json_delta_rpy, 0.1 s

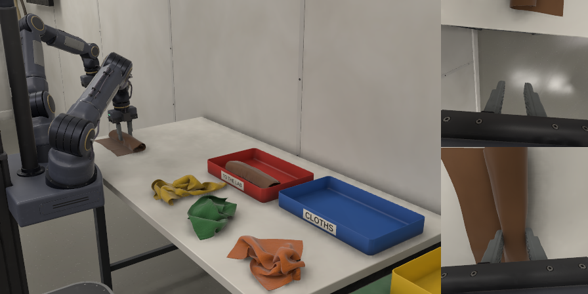R 421 263 836, 4 0 -100, 100 0 4, 33. L 414 526 942, 10 1 -100, -100 0 -10, 30. Base. Camera -380 -1702 1504, 51 79 -33, 84 -55 -2

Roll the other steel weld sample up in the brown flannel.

{"right": {"position": {"x": -1.5, "y": 0.5, "z": 1.4}, "rotation": {"roll": 0.0, "pitch": -3.4, "yaw": 0.0}, "grip": 0.24}}
